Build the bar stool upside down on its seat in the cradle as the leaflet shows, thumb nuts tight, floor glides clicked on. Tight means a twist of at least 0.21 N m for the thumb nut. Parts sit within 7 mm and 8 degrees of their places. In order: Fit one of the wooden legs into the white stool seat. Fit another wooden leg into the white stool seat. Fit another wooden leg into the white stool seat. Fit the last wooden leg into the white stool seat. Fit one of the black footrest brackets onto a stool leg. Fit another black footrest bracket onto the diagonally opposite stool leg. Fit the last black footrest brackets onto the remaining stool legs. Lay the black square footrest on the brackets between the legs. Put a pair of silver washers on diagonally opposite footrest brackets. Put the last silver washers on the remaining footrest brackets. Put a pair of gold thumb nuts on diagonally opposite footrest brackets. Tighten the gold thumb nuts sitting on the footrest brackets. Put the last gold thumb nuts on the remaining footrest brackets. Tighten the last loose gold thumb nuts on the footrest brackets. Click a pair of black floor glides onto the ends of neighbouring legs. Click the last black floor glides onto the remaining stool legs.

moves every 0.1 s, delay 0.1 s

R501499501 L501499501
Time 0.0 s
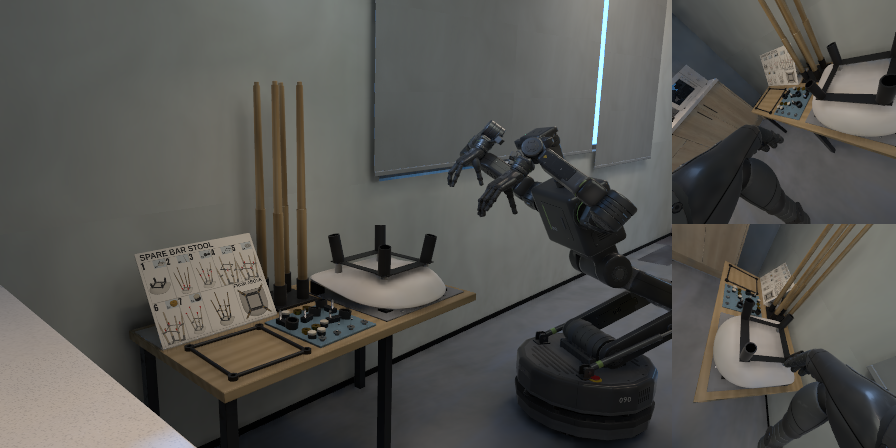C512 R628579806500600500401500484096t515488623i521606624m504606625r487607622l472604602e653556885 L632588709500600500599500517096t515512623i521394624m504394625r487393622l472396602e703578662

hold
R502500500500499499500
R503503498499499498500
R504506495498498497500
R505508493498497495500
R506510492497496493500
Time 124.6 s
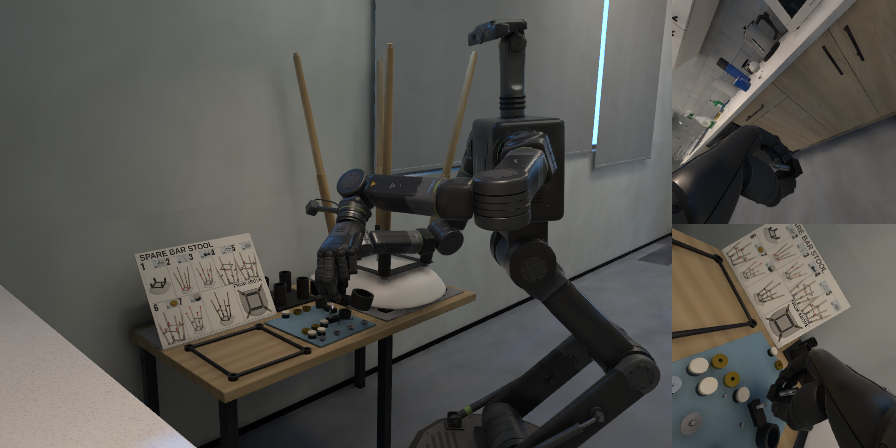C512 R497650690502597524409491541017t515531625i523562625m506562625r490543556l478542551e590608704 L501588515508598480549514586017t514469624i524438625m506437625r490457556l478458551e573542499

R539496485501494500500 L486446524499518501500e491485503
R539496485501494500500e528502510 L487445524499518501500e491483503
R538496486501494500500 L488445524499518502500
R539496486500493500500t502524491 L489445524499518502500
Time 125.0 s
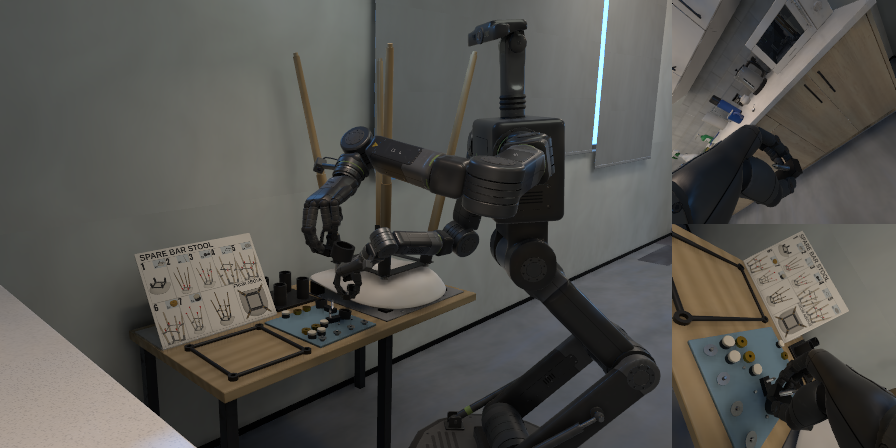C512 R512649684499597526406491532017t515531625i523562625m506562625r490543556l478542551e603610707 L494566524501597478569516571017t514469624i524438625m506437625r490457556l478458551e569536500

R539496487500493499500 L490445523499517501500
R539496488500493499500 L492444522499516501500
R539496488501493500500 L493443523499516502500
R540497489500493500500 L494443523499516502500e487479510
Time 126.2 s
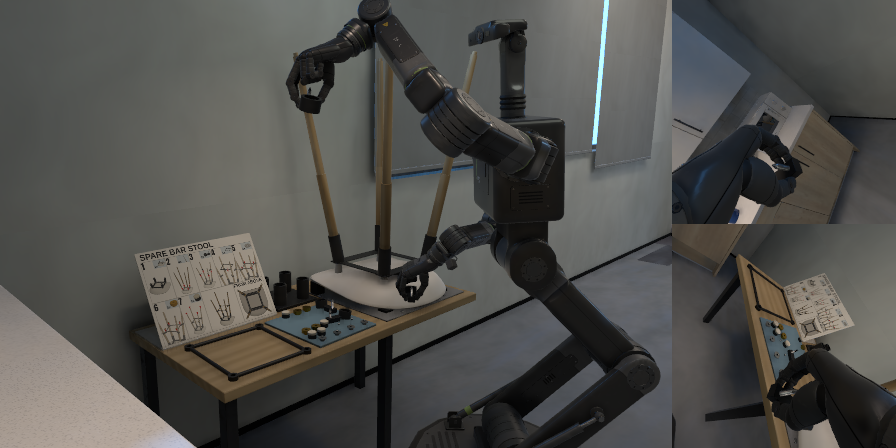C512 R561647671493597524400492502017t515531624i523562625m506562625r490543556l478542551e638600722 L487499550480596479596523515017t514469624i524438625m506437625r490457556l478458551e555509515

R520502500499496499500 L503468511499506502500e501480510
L501483505e502490504
R502499500
hold
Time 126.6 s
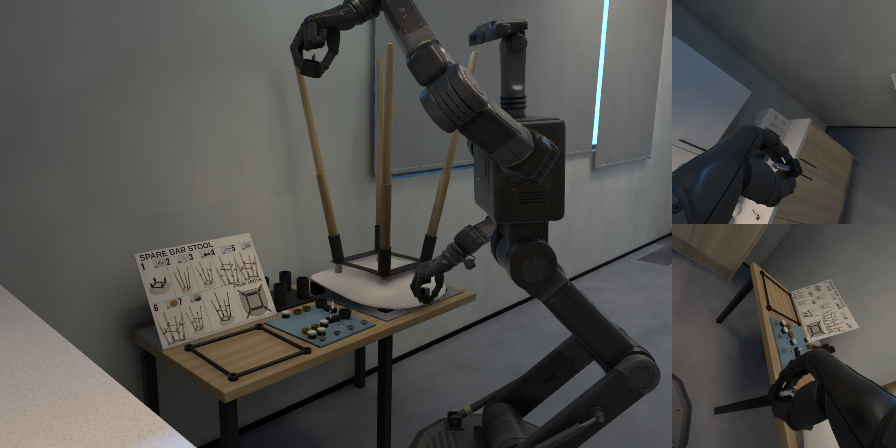C512 R570648671492597522400493496017t515531624i523562625m506562625r490543556l478542551e643595727 L489484554476595480596526505017t514469624i524438625m506437625r490457556l478458551e554500519

hold
Rt501524491m500488494 L500499501
R499496501e508497494 L501494501e496500502
R499489501500500501500e517490487 L501487501e493497505
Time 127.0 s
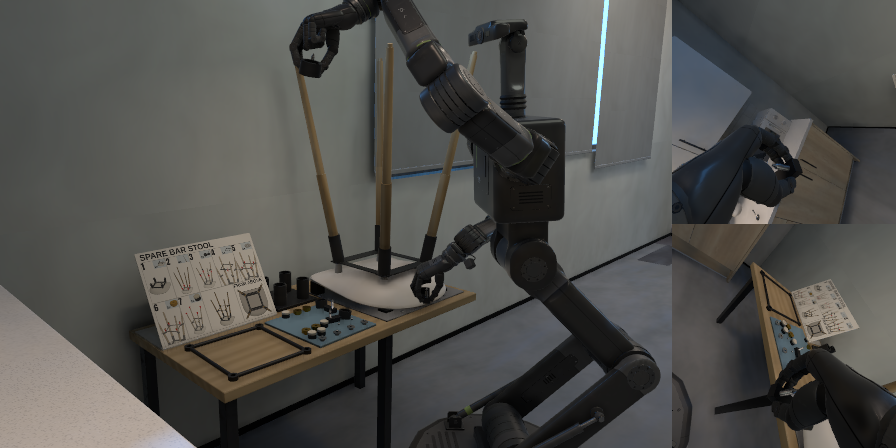C512 R570647671492597522400493496017t514531624i523562625m506562625r490543556l478542551e643595726 L489485554476595480596526506017t514469624i524438625m506437625r490457556l478458551e555500519

R499480500e523483483 L501480501e492491508
R500474500e522480481 L501474501e492486509
R500471500e520479482 L500471501e493483511
R500475501e516479485 L499475501e495483508
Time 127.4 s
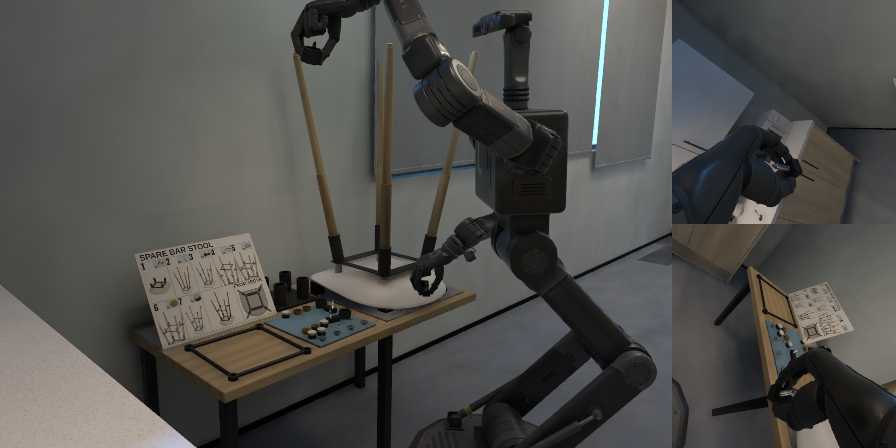C512 R569640671491597522400492496017t514531624i523562625m507562625r490543556l478542551e651590720 L489477554475595480596526506017t514469624i524438625m506437625r490457556l478458551e552496522

R499478501e512479487 L498478501e497483505
R499480501e511479488 L498480501t503477492i498511496e497484504
R499478500e511479487 L498478501e497483505
R500478500e511479487 L498479501e497484505
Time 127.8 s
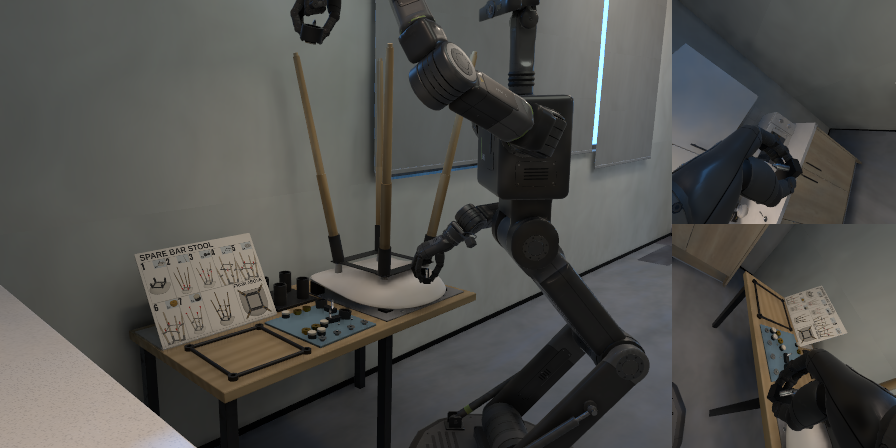C512 R569631671491597522400492496017t514531624i523562625m507562625r490543556l478542551e656581715 L489467554476595480596526506017t514469624i523438625m506437625r490457556l478458551e550489525

R500479500e510479487 L498479501e496484505
R500479501e511478485 L498479501e495484506
R500479501e513477482 L498479501e495485506
R500482501e513477481 L499483501e495487504
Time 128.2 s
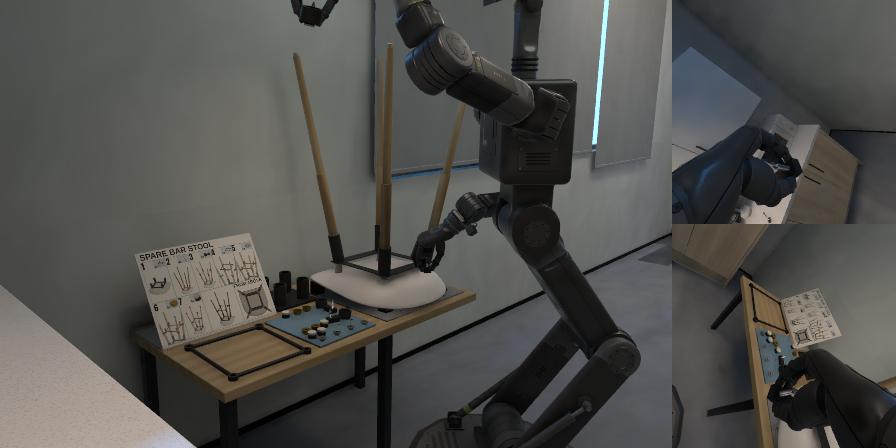C512 R570622671491597522400492496017t514531624i523562625m507562625r490543556l478542551e661572709 L489459554476595480596526506016t515469624i523438625m506438625r490457556l478458551e548482527

R500489500e512482480 L499490501e497492501
R500496500e508491485
Re504499492
hold
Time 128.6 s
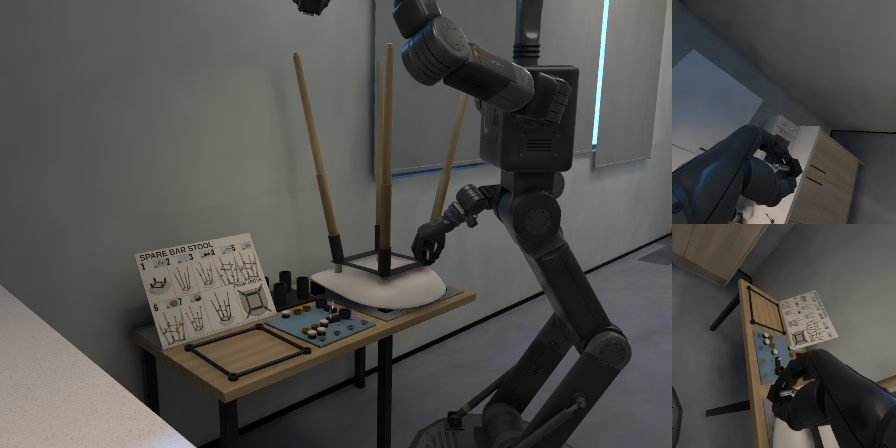C512 R570617670491597522400492496017t514531624i523562625m507562625r490543556l478542551e665565702 L489455554476595480596526506016t515469624i523438625m506438625r490457556l478458551e547479528

hold
Rt503524492
hold
B498497500
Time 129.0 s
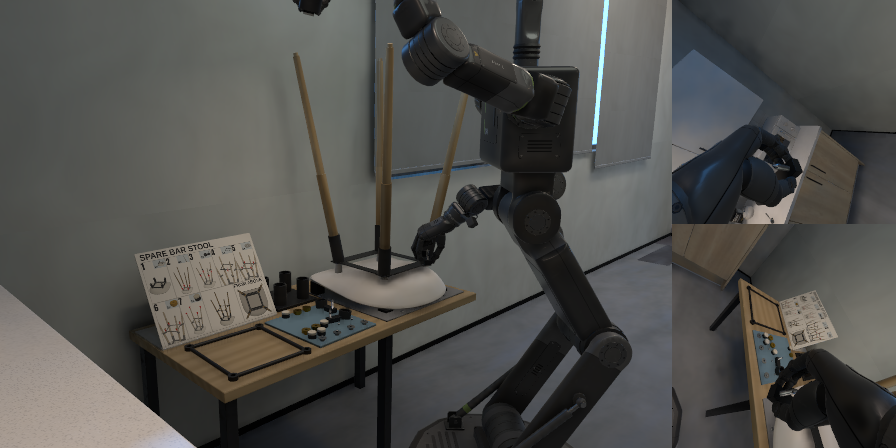C512 R570617671491597522400492496017t514531624i523562625m507562625r490543556l478542551e666565702 L489455554476595480596526506016t515469624i523438625m506438625r490457556l478458551e547479528

B496490500
B493483500
B490476501
B486470501
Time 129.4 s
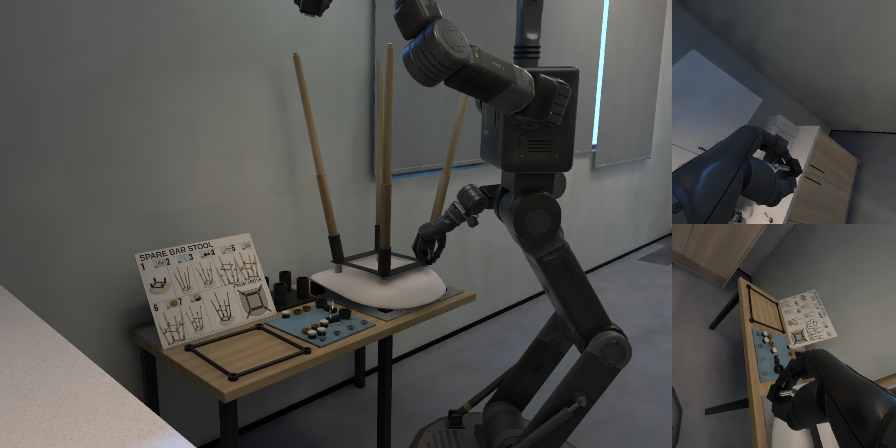C512 R571617673491597523400492496017t514531625i523562625m507562625r490543556l478542551e667565705 L490455556476595480596526506016t515469624i523438625m506438625r490457556l478458551e549479532

B484463501
B481458500
B479452500
Lt501477492m500511496 B477448501
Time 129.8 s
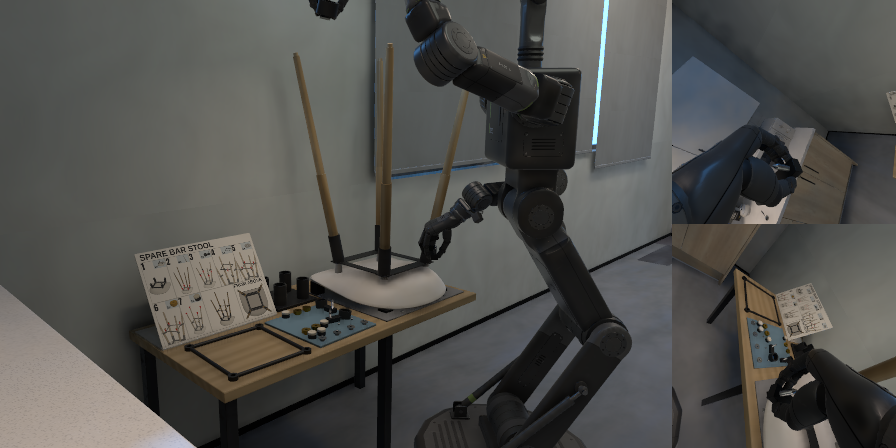C512 R579617689491597522400492496017t514531625i523562625m507562625r490543556l478542551e674565720 L498455572476595480596526506016t515469624i523438625m506438625r490457556l478458551e556479547

B475443501
B474440501
B472437501
B471434501
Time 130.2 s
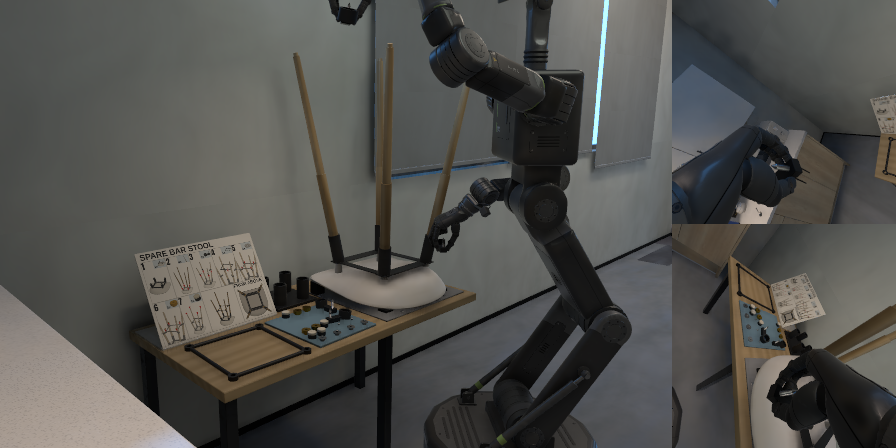C512 R590617712491597522400492496017t514530625i523562625m507562625r490543556l478542551e686565743 L509455595476595480596526506016t514469624i523438625m507437625r490457556l478458551e568479570

B471433501
B471433501
B470433501
B470434501
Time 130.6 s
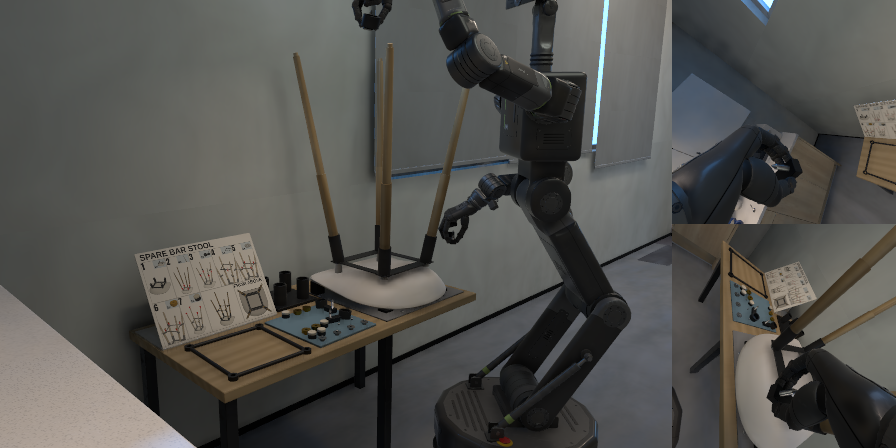C512 R603617739491597522400492495017t514530625i523562625m507562625r490543556l478542551e699565771 L523454622476595480596526506016t514469624i523438625m507437626r490457556l478458551e582479597

B472436501
B473437501
B474440501
B475444501
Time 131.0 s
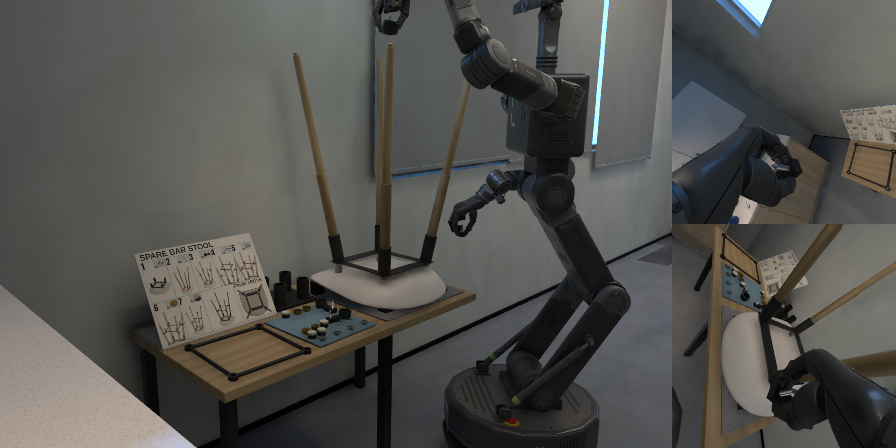C512 R617617767491597522400492495017t514530625i523562625m507562625r490543556l478542551e712565799 L537454649476595480596526507016t514469624i523438625m507437626r490457556l478458551e595479624

B477449501
B480454501
B482459500
B484464500
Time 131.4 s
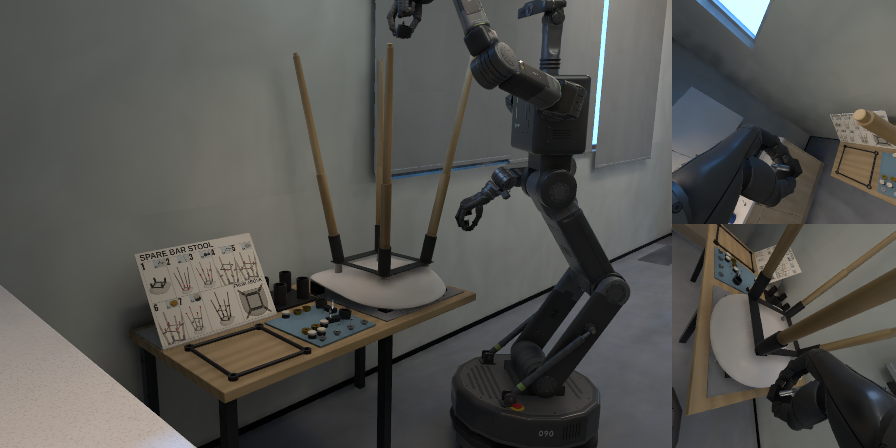C512 R627617789491597522400492495017t514530625i523562625m507562625r490543556l478542551e723565821 L548454672476595479596526507016t514469624i523438625m507437626r490457556l478458551e606479646

B487471501
B490477501
B493484500
B496492500
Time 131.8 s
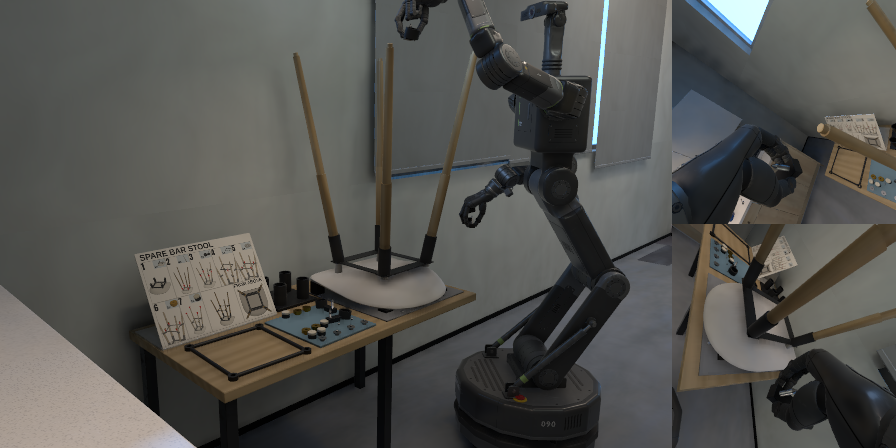C512 R633617802491597522400492495017t514530625i523562625m507562625r490543556l478542551e729565834 L554454684476595479596526507016t514469624i523438625m507437626r490457556l478458551e613479659

hold
hold
hold
hold
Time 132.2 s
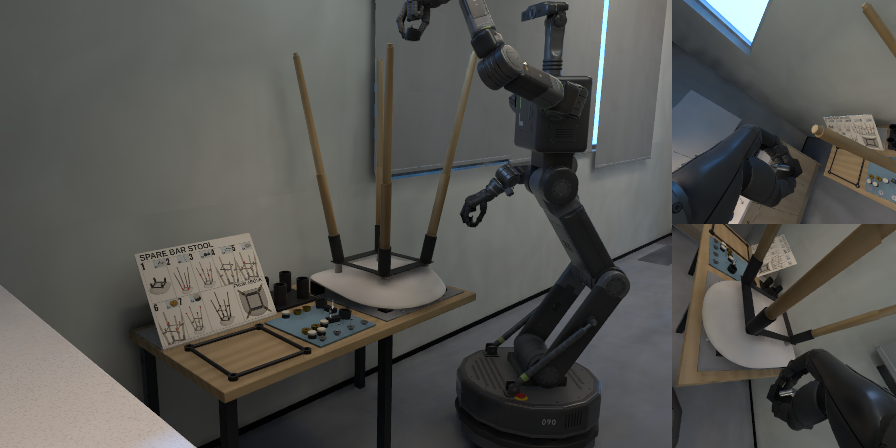C512 R634617803491597522400492495017t514530625i523562625m507562625r490543556l478542551e730565836 L555454685476595479596526507016t514469624i523438625m507437626r490457556l478458551e614479660

hold
hold
hold
hold
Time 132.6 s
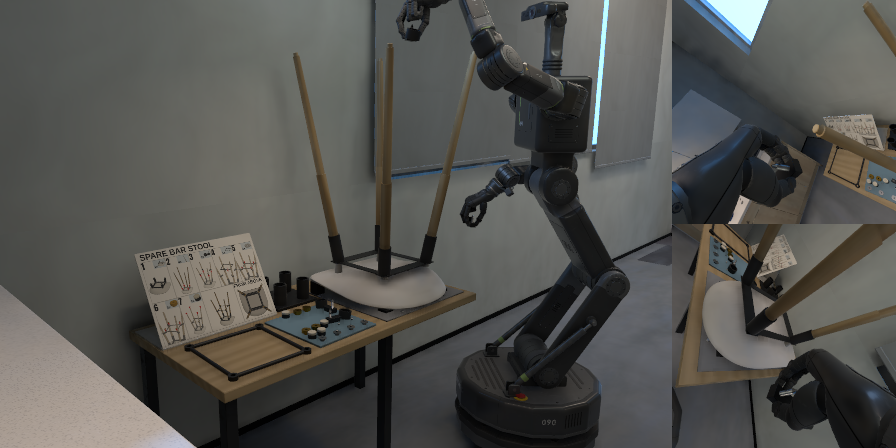C512 R634617803491597522400492495017t514530625i523562625m507562625r490543556l478542551e730565836 L555454685476595480596526507016t514469624i523438625m507437626r490457556l478458551e614479660

hold
R486493505499497501500 L498498502500501500500
R471485509497493502500 L497496505500502500500e502495500
R458477513495490503500 L496494508499503500500e503492500
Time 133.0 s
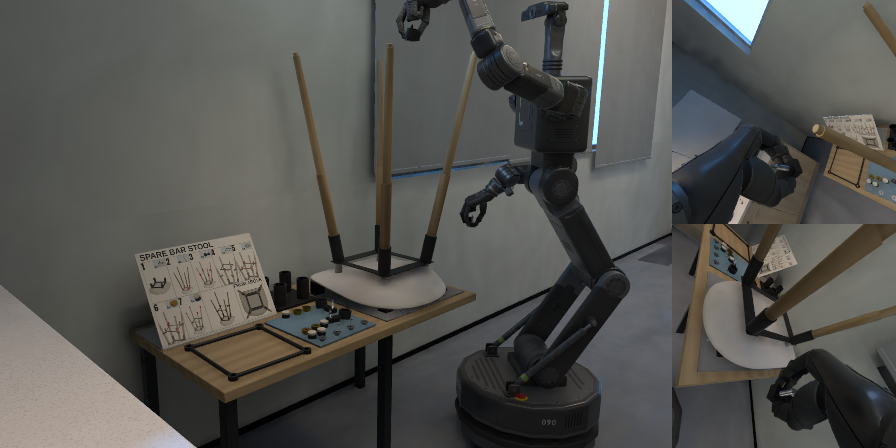C512 R633617803490597521401492493017t514530625i523562625m507562625r490543556l478542551e728566837 L555454685476595480596526507016t514469624i523438625m507437626r490457556l478458551e614479661

R453472514495489504500 L495494509499504500500e503492500
R452467512495489504500 L495493509499505500500e502492501
R454463510495490503500 L495493509500506500500e502492502
R457460507496490502500 L495492509500506500500e502491503
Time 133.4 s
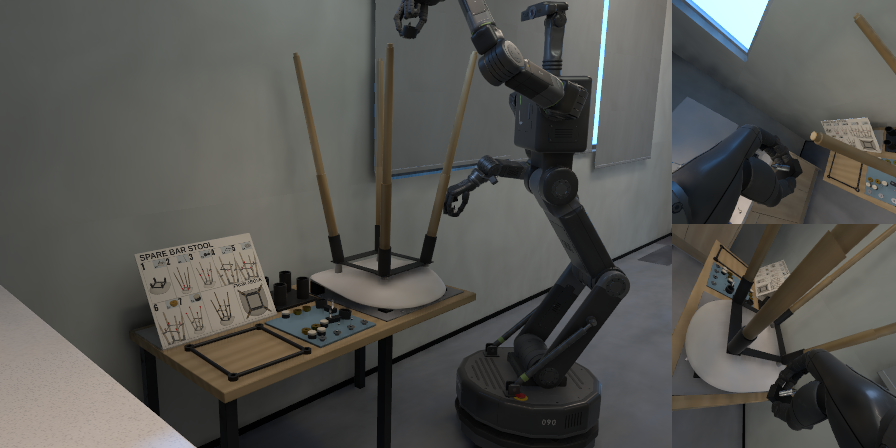C512 R615606808483598513403486480017t514530625i523562625m507562625r490543556l478542551e711570851 L553452688475595480597526501016t514469624i523438625m507437626r490457556l478458551e615475661

R458457505497491502500 L495492510500506500500e501491504
R461455503497491502500 L495491511499506500500
R464454501498492501500 L495492511499506500500
R466452499498493501500t504524491 L495493511499506500500
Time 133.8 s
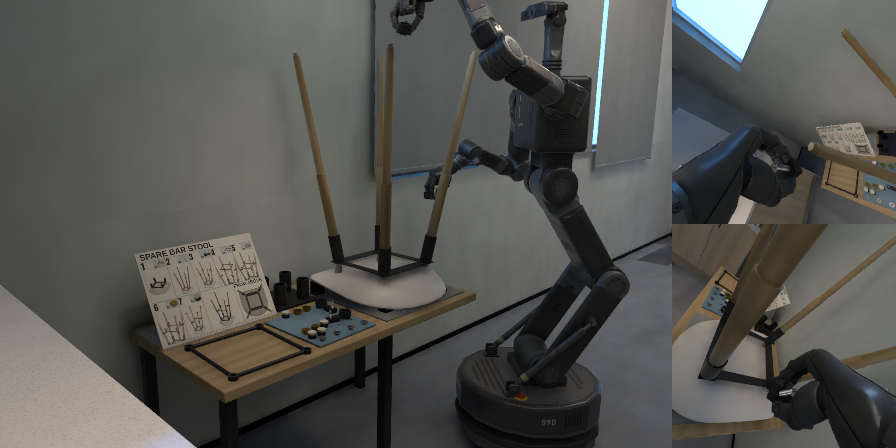C512 R597590810479598506407482468017t514530625i523562625m507562625r490543556l478542551e689569861 L551449692474595482596526493016t514469624i523438625m507437626r490457556l478458551e615472663

R468450497499493501500 L495493511499506501500
R470449495499493501500 L496494511499507501500
R472448494500494501500 L496494511500507500500t503478492m499512494
R475447492500495500500 L497494511499506500500
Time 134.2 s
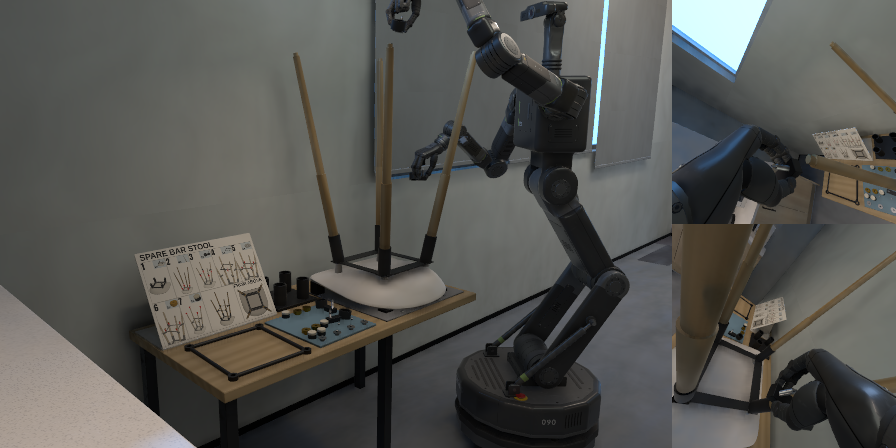C512 R583570809478597502411481459017t515530625i523562625m507562625r490543556l478542551e666566864 L548447697472594483595526484016t514469624i523438625m507437626r490457556l478458551e614470666

R477445492500495500500 L497494511499506500500
R478444492501496501500 L497495511499506500500
R478444493501496501500 L497496511500506500500
R479444494501496501500 L498497510499506500500
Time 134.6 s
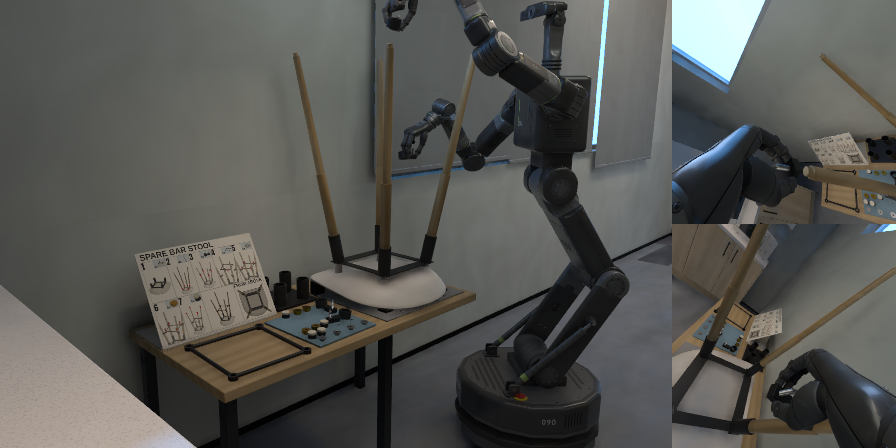C512 R573548806477597501414481453017t515530625i523562625m507562625r490543556l478542551e643557861 L546446702471594484594525475016t515469624i523438625m506438625r490457556l478458551e613469669

R479443496501496501500 L498498510499506500500
R480443498501497501500 L498498510499507500500
R481443501501497501500t502524492i499488496 L498498510499507499500
R482444504502497501500e471452499 L499499509500506499500
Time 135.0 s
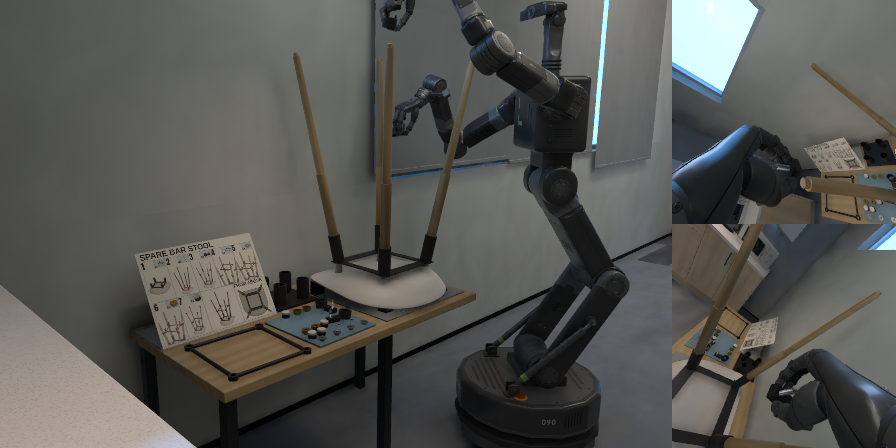C512 R564526804477597502417481448017t515530625i523562625m507562625r490543556l478542551e625543857 L544445706470594486591524467016t515469624i523438625m506438625r490457556l478458551e612468672

R483443507502497501500e477448504 L499499510500506499500
R485443511e484444509 L499500510499506499500
R486443515501499501500e487448504 L500500510499506499500t501477492m500511495
R487445520501500502500e491454502 L500501509499506499500
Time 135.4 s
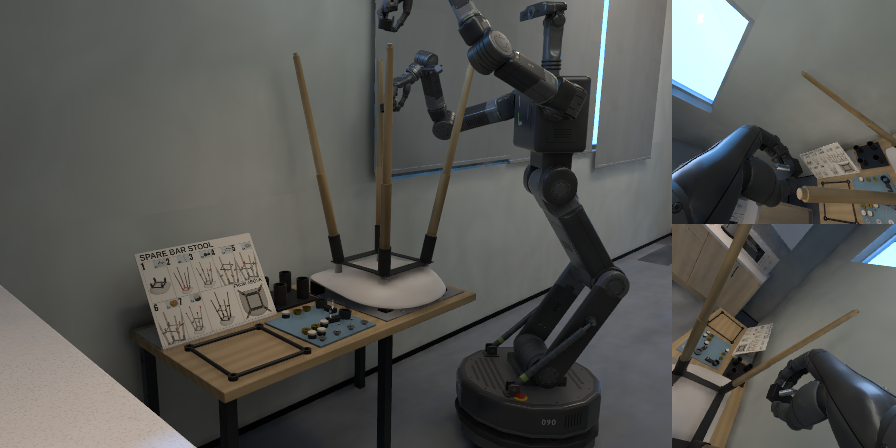C512 R556503807476597503419482444017t515530625i525561625m507562625r490543556l478542551e615522857 L543445710471595488588522459016t515469624i523438625m506438625r490457556l478458551e611468674

R489446522501500502500e497453506 L499501509500506499500
R491448527502501502500e500452507 L499501508500506499500
R493450531 L500502508499506499500
R494452534502501502500 L500503508499506499500
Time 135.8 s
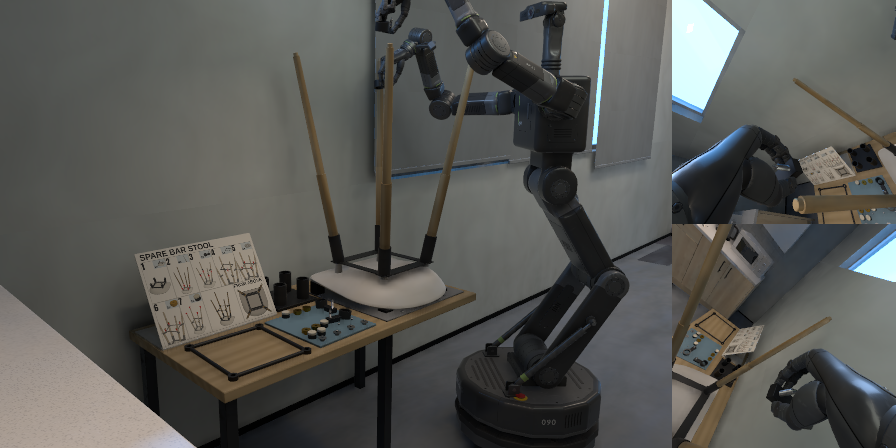C512 R551482816475597505419482444017t515530625i525561625m507562625r490543556l478542551e613502859 L542446713471595490585520451016t515469624i523438625m507438625r490457556l478458551e610468676

R495451536502502502500 L500503508499506499500
R495453537502503502500 L500504507499505500500
R495455536502503502500 L500504505500504500500
R496462533502502502500 L501505503500503500500
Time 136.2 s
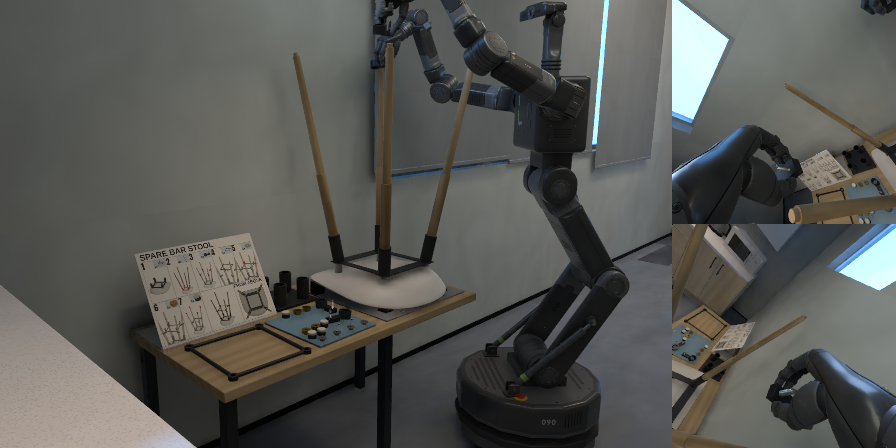C512 R548463831473596508418482446017t515530625i525561625m507562625r490543556l478542551e614486859 L542448717472595491581519444016t515469624i523438625m507438625r490457556l478458551e609468678

R497471527502501502500 L501505502500502499500
R498483516502501501500 L501504501
hold
hold
